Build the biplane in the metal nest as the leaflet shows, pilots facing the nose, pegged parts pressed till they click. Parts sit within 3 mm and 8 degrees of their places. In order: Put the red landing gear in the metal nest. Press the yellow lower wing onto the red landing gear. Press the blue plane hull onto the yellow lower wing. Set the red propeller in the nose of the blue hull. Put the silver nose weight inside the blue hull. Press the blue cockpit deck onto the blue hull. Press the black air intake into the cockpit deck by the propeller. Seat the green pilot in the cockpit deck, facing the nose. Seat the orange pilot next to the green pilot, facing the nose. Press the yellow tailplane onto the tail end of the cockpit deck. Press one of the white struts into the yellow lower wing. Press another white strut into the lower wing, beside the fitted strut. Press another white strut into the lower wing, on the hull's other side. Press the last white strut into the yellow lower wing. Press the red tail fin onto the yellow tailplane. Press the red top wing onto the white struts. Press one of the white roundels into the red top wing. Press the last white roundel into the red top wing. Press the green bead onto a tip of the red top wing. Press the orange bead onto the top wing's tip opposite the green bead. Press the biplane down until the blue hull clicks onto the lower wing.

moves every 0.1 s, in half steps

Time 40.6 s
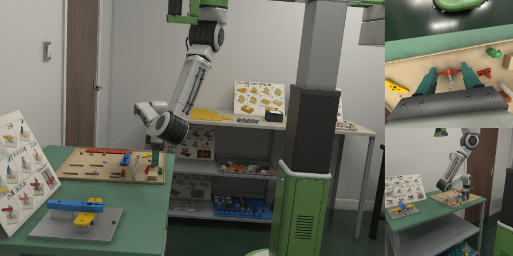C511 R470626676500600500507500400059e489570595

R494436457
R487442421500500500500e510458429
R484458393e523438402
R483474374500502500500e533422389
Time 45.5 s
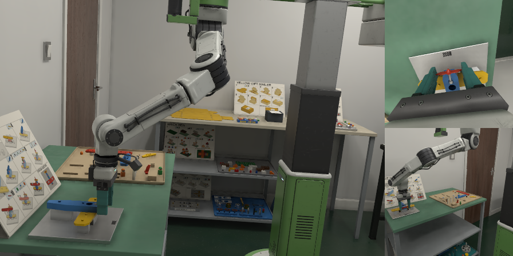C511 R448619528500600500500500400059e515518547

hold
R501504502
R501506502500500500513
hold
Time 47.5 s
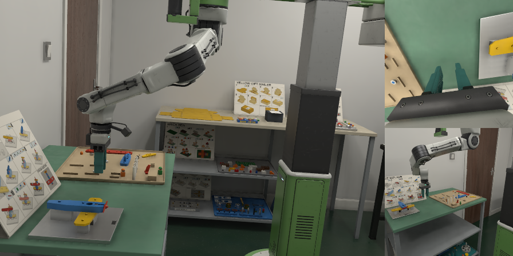C511 R431609585500600500502500400033e497513547

R463508626e415532529
R464508627e414538538
R462506629500498500500e410536546
R462506629e408536554
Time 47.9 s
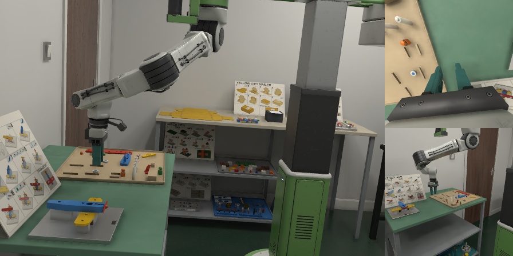C511 R423610612501600500503500400033e479520555

R463508626501498502500e410534560
R463508626e412534569
R461508627e413534578
R461508627500498500500e416532588
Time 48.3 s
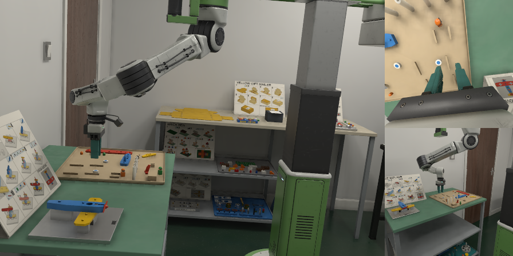C511 R415612638500600500504500400033e459528570

R463508626e422528594
R464506627e427522600
R464508627e433520605
R463508626e439516611
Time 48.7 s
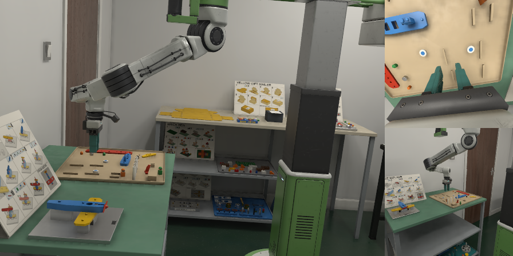C511 R407614665501600500505500400033e444533591

R463508626501498502500e447512615
R461506627e454506620
R463508626e462504624
R466512616e471502620
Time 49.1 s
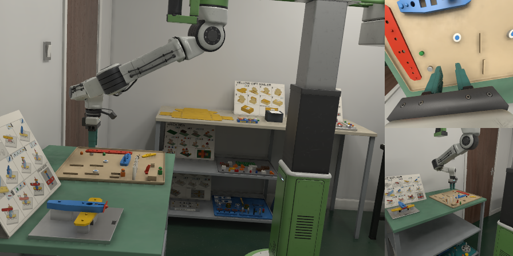C511 R399616692501600500506500400033e433534617

R468516599501498502500e483502609
R478520568
R485520538
R492512513
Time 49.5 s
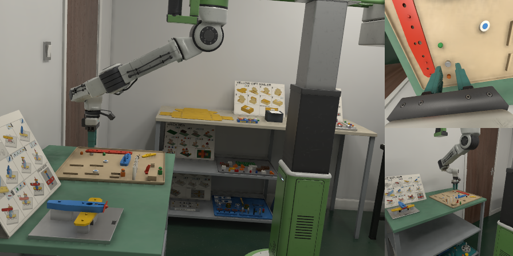C511 R395620704501600500507500400033e431535635

hold
hold
hold
hold
R496508501
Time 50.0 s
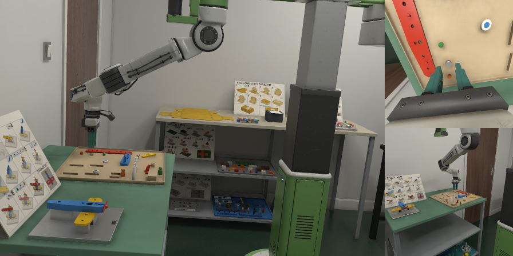C511 R395620705500600500507500400033e432536635

R494520502
R495532504
R494536502
R496530501
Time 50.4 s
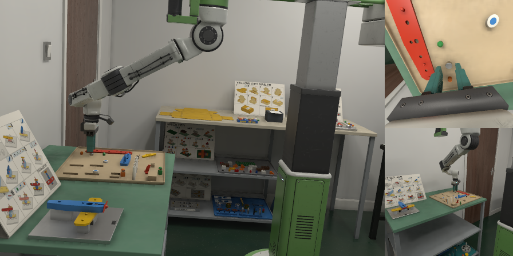C511 R394626705500600500507500400033e433538638

R500520500498500501467
hold
R500502500
hold
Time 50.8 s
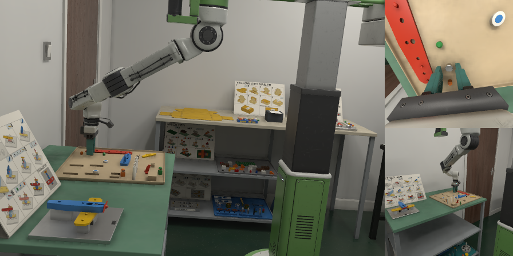C511 R394629705500600499507499400033e434539640

hold
hold
hold
hold
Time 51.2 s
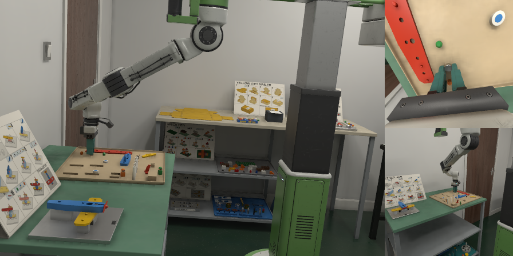C511 R394629705500600500507500400017e434539640

hold
hold
R501496502
R501486502
R501474494
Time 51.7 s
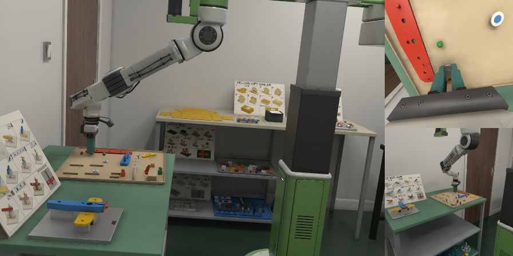C511 R394627705500600500507500400017e433539639

R507464468e492486451
R515462439e495484417
R522470408e506490389
R528480386500502497500e520498377
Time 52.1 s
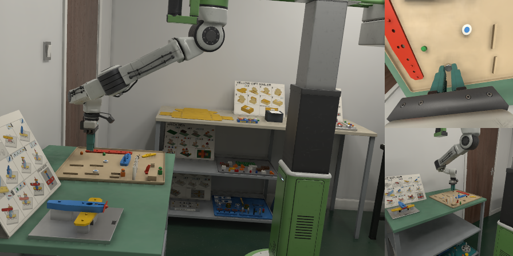C511 R397620690499600500507500400017e433536624

R531486376e532498373
R533488375e541496379
R531490376e547492384
R530490374500502500500e552488391
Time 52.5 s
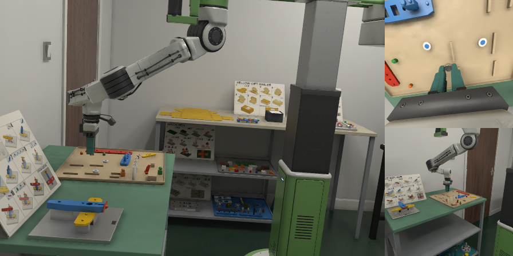C511 R404618665500600500506500400017e441535598

R529490373e558484396
R530490374e563480403
R530490374499502498500e566476407
R530490374e571474414
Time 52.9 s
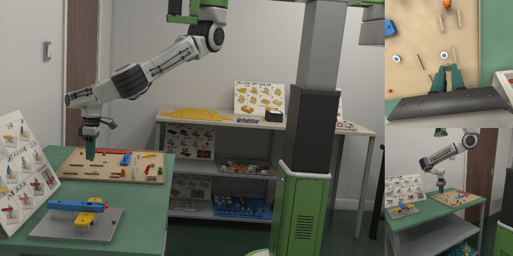C511 R410616638500600500504500400017e454531577

R530490374e574472422
R531488376e576470428
R531488376500502500500e579472435
R531490376e579470443
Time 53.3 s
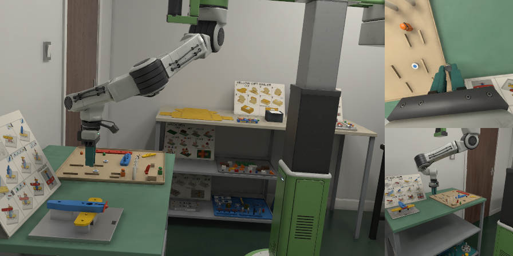C511 R416614612500600500504500400017e471525561

R530490377e575466450
R528490376
R528488376
R531488376499502498500
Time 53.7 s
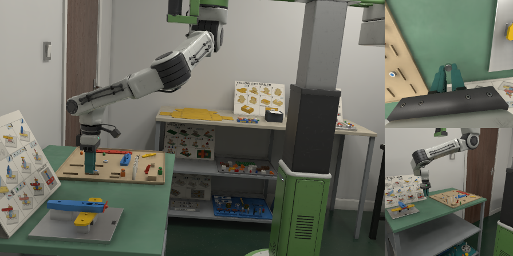C511 R422612585500600501503501400017e487519551

R530488377e566472475
R528490376498502501500e560478481
R528490376e558482485
R531490376e551482488
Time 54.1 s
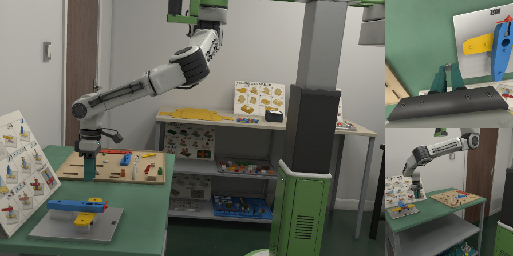C511 R429609559500600500502500400017e501514547

R530490377
R531490379
R528496388500502500500
R524502404
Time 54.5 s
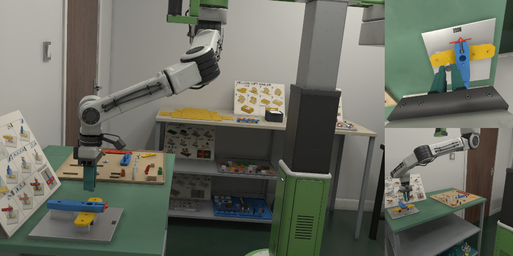C511 R435608535500600501501501400017e508513546

R516510434e501506502
R509514461
R504512485
R500504497
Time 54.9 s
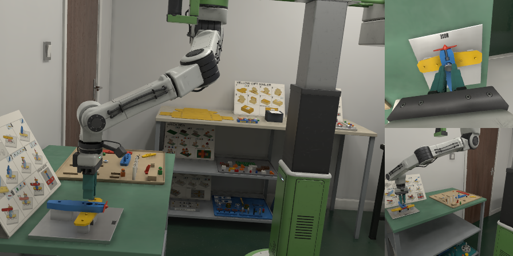C511 R437611527500600500501500400017e508515547

hold
R500498500
hold
R500500500499500496500
R497504500499500486500
R496510501501500477500
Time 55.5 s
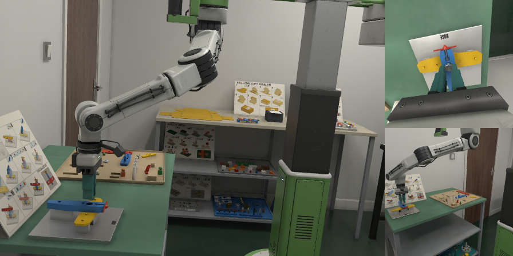C511 R436611527504600500501500400017e505515547

R491514501501500470500
R494514502500500473500
R497512502
R500508500499500496500
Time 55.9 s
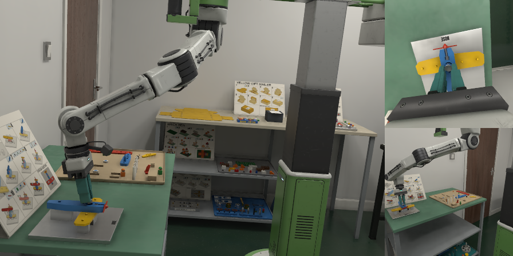C511 R435614528521598500501500400017e492517549

R497504500
R496502501498500504500
R500502500499500513500
R500502500501500519500
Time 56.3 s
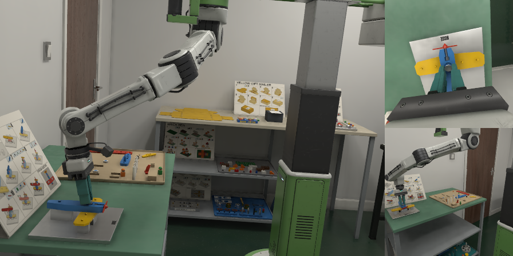C511 R435615527518598500501500400017e494517549

R500502500500500520500
R500502500499500516500
R500504500
R501504502
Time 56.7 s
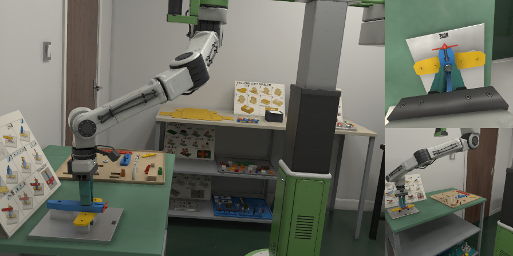C511 R435615527507600500501500400017e501518548

hold
hold
R500500500
hold
R500500500500500500514
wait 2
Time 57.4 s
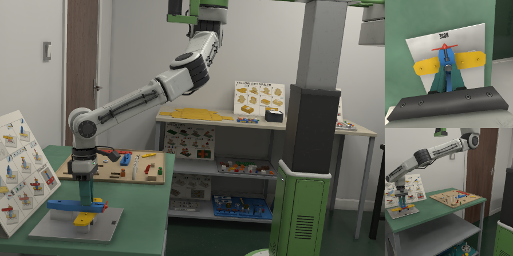C511 R435616528507600500501500400017e501518548

hold
hold
hold
R501498502e498492497
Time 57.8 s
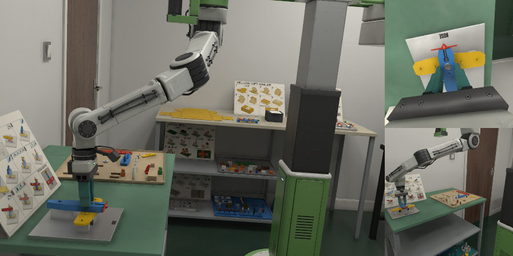C511 R435616527507600500501500400030e501518548

R501488502
R501472504500502500500
R500454527501508502500
R499448557501516502521
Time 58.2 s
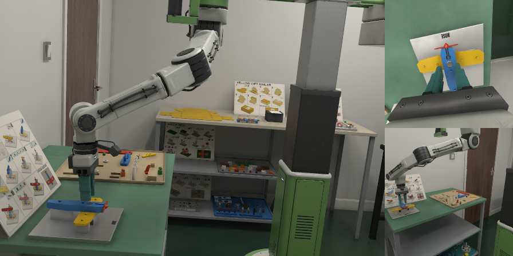C511 R435610530507600500499500400031e503514547

R501460590503524500500e517464490
R502480615503530500500e508474494
R503496626503532500500e496488498
R501504628503534500500
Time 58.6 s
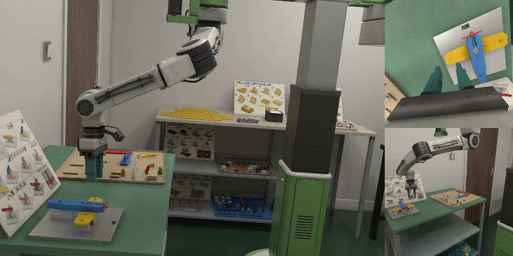C511 R435605552506600499479501402040e505509545

R501506628503534500500
R501506628503534500500e465506506
R502506629503534500500e454508508
R501506628503534500500e451514511
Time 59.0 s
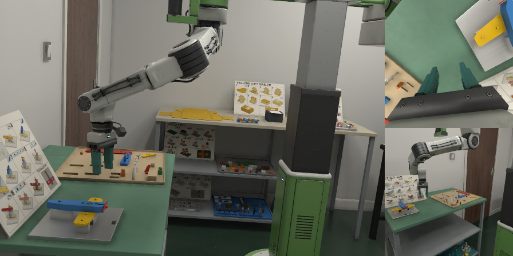C511 R436606579505600499455502411052e498510546

R501506628504534502500e443518517
R501506628501534502500
R501506628501534502500
R501506628501534502500
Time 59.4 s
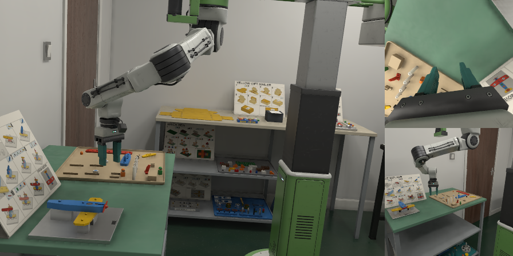C511 R436608606504600499434502425052e484514551

R501506628503534500500
R501506628503534500500e408530554
R501506628501534502500
R503506626501534502500
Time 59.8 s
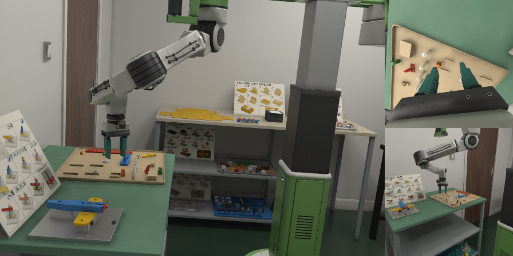C511 R436609633503600500418502444052e466521562

R501506628501534502500
R501506628501532502500
R501506628501532502500e420526600
R501506628501534502500
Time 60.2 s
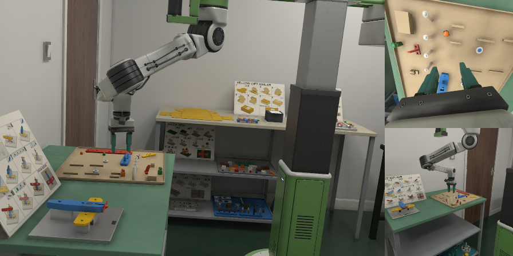C511 R436611660502600500406502465052e448528582

R503506626501534502500
R502508625501534502500
R501512613501530502500
R500516596501526502500e468510595
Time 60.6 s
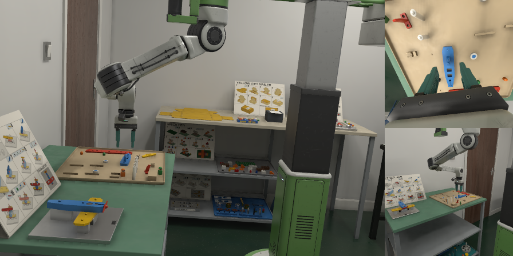C511 R436613685501600500401501489052e436533606

R503518565501518502500
R500516534501510502500
R499510513
R499504506501500502500
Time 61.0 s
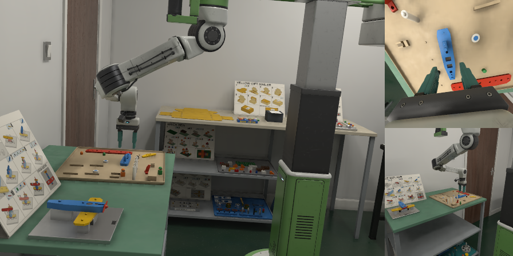C511 R436616695500600500400500498052e434534615

hold
hold
hold
R500508497
R500520497
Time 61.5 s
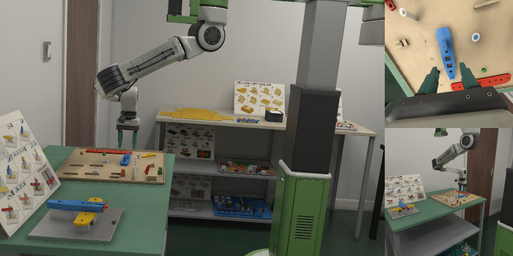C511 R436616695500600500400500497052e434535616

R500536497
R500546497
R502546499
R500542500
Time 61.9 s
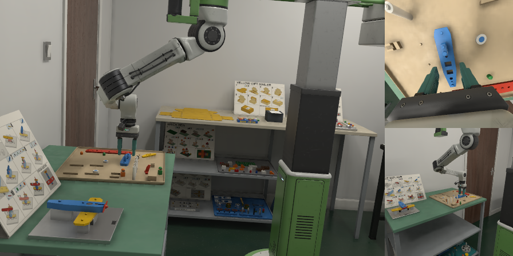C511 R437626694500600500400500497052e436539616

R500530500
R502520499502500499460
R500508500502500499460
R500502500500500500460
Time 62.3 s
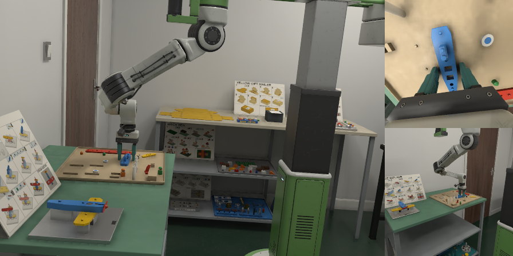C511 R437631694501600501400501497047e438542617

R500500500500500500460
R500500500500500500462
hold
R500496500
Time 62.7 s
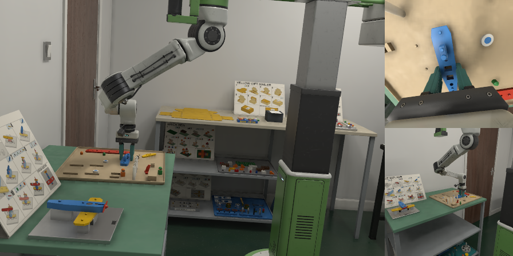C511 R437631694501600500400501497035e438542617

R500486500
R499472496500498500500
R489464471500492500500e492476469
R477462440500484500500
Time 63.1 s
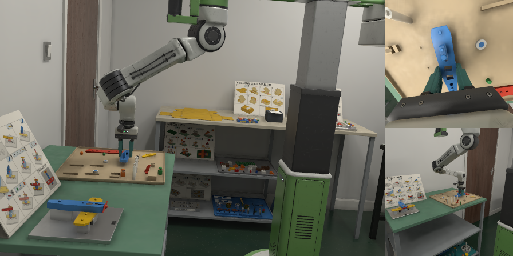C511 R435625690500600501400500493035e437539614

R466468409500476500500
R460478391499470498500
R456484381499466498500e536474400
R455486380500466500500e541472406
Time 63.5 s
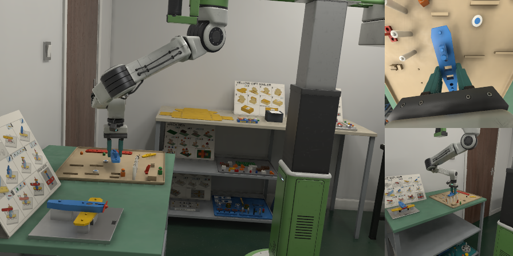C511 R426620668500600501404501472035e442534594

R458488377498466501500e546470410
R462488377500466500500
R467488376500466500500
R473486374500466500500
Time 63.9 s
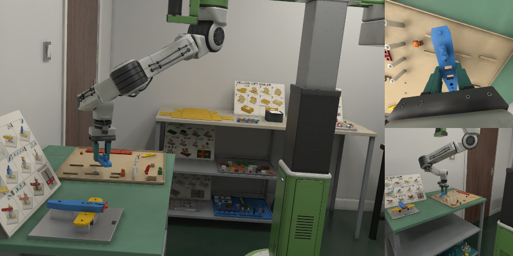C511 R419618641500600501414500449035e454528576

R478486375498468501500e561474434
R485486373497466500500e561472438
R493488371499466498500e568478444
R499488372500466500500e573480447
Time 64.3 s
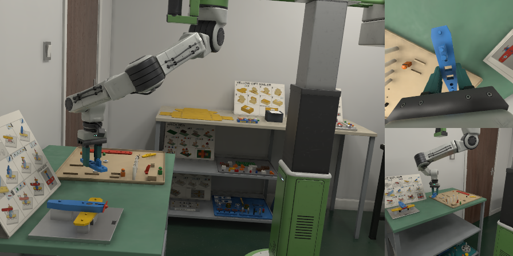C511 R416615614500600500429500429035e467523562

R503486372500466500500e572478453
R509488373500466500500e571480458
R513488372500468500500e570482464
R513486372498468501500e568484471
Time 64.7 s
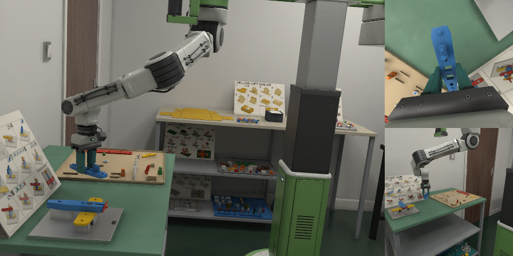C511 R418613587500600500449500414035e483519553

R513486372498466501500e560484477
R516488372500466500500e553486481
R516488372500468500500e547492486
R515488373500468500500e537494490
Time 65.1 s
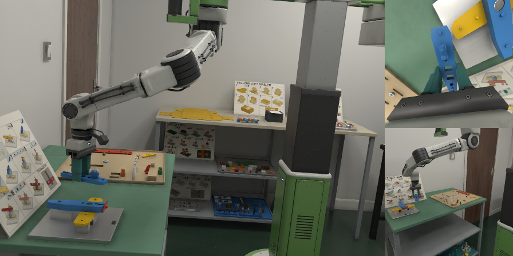C511 R421610560500600501471500404035e494517549

R515488373500466500500e527496493
R515490373498466501500e519498496
R514494383498470501500e509502499
R512502400500474500500
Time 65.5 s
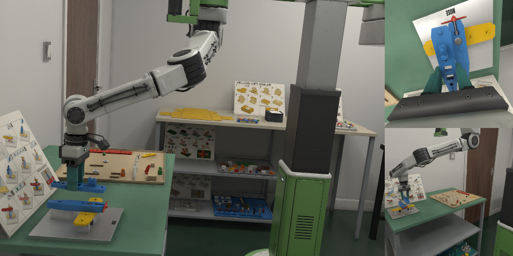C511 R424609535500600501494501400035e499516548

R508510433500482500500
R505512462497490500500
R501508484
hold
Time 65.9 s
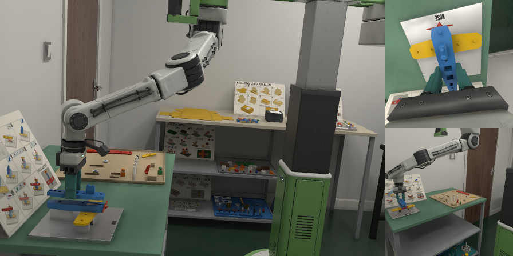C511 R425611527500600500500500400035e498518549

hold
hold
hold
R500508503501500502500
R500514503
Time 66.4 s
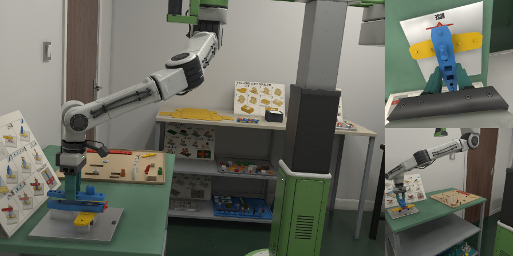C511 R425612527499600500500500400035e498519549

R500516503
R500514503
R501514502
R500512500
